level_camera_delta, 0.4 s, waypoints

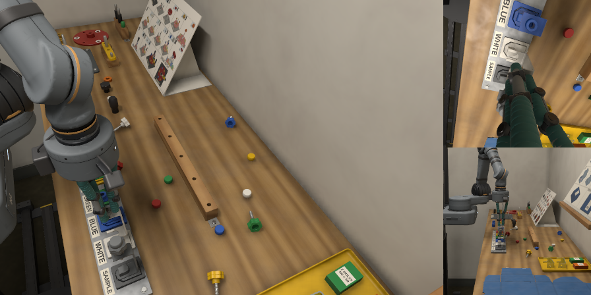R -202 527 373, 1 100 0, 6 0 100, 15. Base. Camera 672, 3 69 73, 100 -4 0

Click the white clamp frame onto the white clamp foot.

R500509500500500501485 B500500500
